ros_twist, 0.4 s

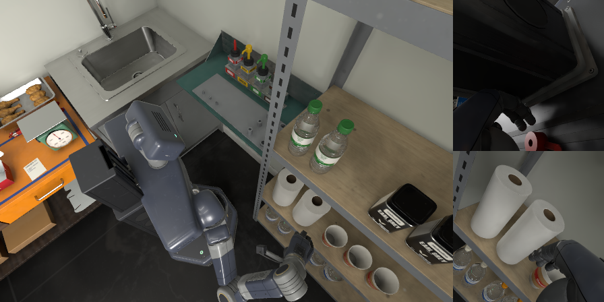R 252 -457 845, 0 0 -100, 94 34 0, 96, tips 15 -12 123, 21 106 124, 4 106 125, -13 107 122, -28 104 102. L 3 -13 275, 16 -34 -93, 91 42 0, 44, tips 15 -18 124, 23 -76 126, 6 -77 125, -10 -40 66, -22 -39 59. Base. Camera 59 -432 1744, 23 43 -87, 82 -57 -7

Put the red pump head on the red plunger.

right_twist: {linear: {x: 0.000, y: 0.000, z: 0.000}, angular: {x: 0.00, y: 0.00, z: 0.00}}
right_gripper: {position: 0.096}
right_thumb: {thumb_x: 0.000, thumb_y: 0.000, thumb_z: 0.000}
right_index: {index_x: 0.000, index_y: 0.000, index_z: 0.000}
right_middle: {middle_x: 0.000, middle_y: 0.000, middle_z: 0.000}
right_ring: {ring_x: 0.000, ring_y: 0.000, ring_z: 0.000}
right_little: {little_x: 0.000, little_y: 0.000, little_z: 0.000}
left_twist: {linear: {x: 0.000, y: 0.000, z: -0.002}, angular: {x: 0.00, y: 0.00, z: 0.00}}
left_gripper: {position: 0.034}
left_thumb: {thumb_x: 0.000, thumb_y: -0.016, thumb_z: 0.000}
left_index: {index_x: 0.000, index_y: 0.015, index_z: 0.000}
left_middle: {middle_x: 0.000, middle_y: 0.013, middle_z: 0.000}
left_ring: {ring_x: 0.000, ring_y: 0.000, ring_z: 0.000}
left_little: {little_x: 0.000, little_y: 0.000, little_z: 0.000}
cmd_vel: {linear: {x: 0.000, y: 0.000}, angular: {z: 0.000}}
